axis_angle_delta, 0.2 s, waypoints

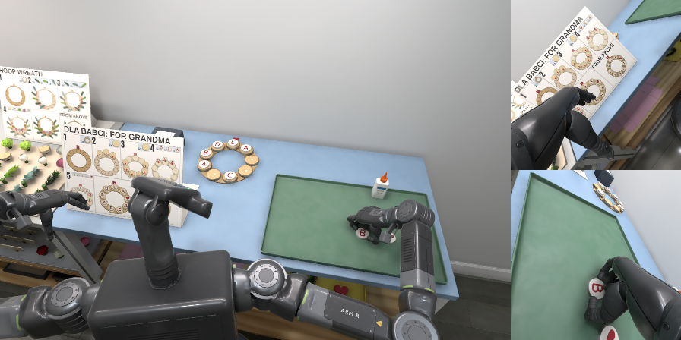R 288 -565 0, 0 0 -100, 81 59 0, 21, tips 16 21 106, 17 71 107, 6 44 69, -10 41 61, -21 40 55. L 339 308 147, 3 -3 -100, -79 61 -4, 96, tips 15 12 123, 21 -106 124, 4 -106 125, -13 -107 122, -28 -104 102. Base. Camera -246 -168 880, 70 -7 -71, -11 -99 -1

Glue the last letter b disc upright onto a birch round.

right position: 0.0 0.0 0.0; gripper: 0.7; thumb: 0.1 0.7 -0.1; index: 0.1 -0.6 -0.2; middle: 0.0 0.0 -0.3; ring: 0.0 0.0 -0.2; little: 0.0 0.0 -0.2
left position: 0.0 0.0 0.0; rotation: -0.22 0.97 0.04 0.1
